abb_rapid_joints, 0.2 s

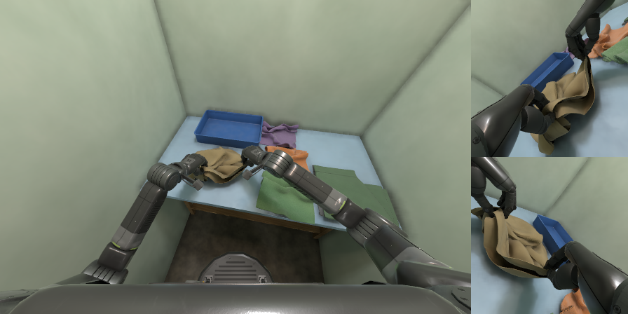R joints 33 29 -52 105 21 -55 29, 496 -47 107, 22 13 -97, 84 48 26, 0, tips 11 50 120, 21 52 124, 4 58 127, -12 50 122, -28 51 109. L joints 8 22 -19 115 22 -62 5, 460 143 101, 23 -10 -97, -89 38 -25, 0, tips 16 -46 121, 19 -61 126, 3 -57 124, -13 -54 122, -28 -56 109. Torso joints 378. Base. Head 0 50. Camera 69 0 666, 64 0 -77, 0 -100 0
T_ROB_R: MoveAbsJ [33.3,28.9,-51.6,104.6,21.3,-54.7,28.9], vmax, fine, tool0;
T_ROB_R: g_MoveTo 0.0;
T_ROB_R: Set_thumb [10.7,50.1,120.0];
T_ROB_R: Set_index [21.1,51.9,124.5];
T_ROB_R: Set_middle [3.7,58.0,126.9];
T_ROB_R: Set_ring [-12.3,49.6,121.7];
T_ROB_R: Set_little [-27.7,51.3,109.4];
T_ROB_L: MoveAbsJ [8.0,22.2,-18.5,115.1,21.8,-61.9,4.5], vmax, fine, tool0;
T_ROB_L: g_MoveTo 0.0;
T_ROB_L: Set_thumb [16.0,-46.0,121.2];
T_ROB_L: Set_index [18.8,-61.1,125.5];
T_ROB_L: Set_middle [3.4,-57.4,124.2];
T_ROB_L: Set_ring [-12.7,-54.2,121.9];
T_ROB_L: Set_little [-27.6,-56.1,109.4];
Set_torso [378.4];
Set_base [0.0,0.0,0.0];
Set_head [0.1,50.0];

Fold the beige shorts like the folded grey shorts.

T_ROB_R: MoveAbsJ [31.8,27.9,-49.8,107.8,16.0,-55.1,32.0], vmax, fine, tool0;
T_ROB_R: Set_thumb [19.2,71.3,108.6];
T_ROB_R: Set_index [19.5,37.0,117.3];
T_ROB_R: Set_middle [4.6,46.1,120.1];
T_ROB_R: Set_ring [-12.3,49.9,121.7];
T_ROB_R: Set_little [-27.6,51.3,109.4];
T_ROB_L: MoveAbsJ [9.1,24.7,-16.5,115.9,26.9,-58.8,2.5], vmax, fine, tool0;
T_ROB_L: Set_thumb [18.6,-68.0,109.4];
T_ROB_L: Set_index [19.5,-41.0,117.6];
T_ROB_L: Set_middle [4.3,-51.3,121.5];
T_ROB_L: Set_ring [-12.6,-54.5,121.7];
T_ROB_L: Set_little [-27.6,-56.0,109.4];
Set_base [0.0,-0.2,0.0];
Set_head [0.2,50.0];
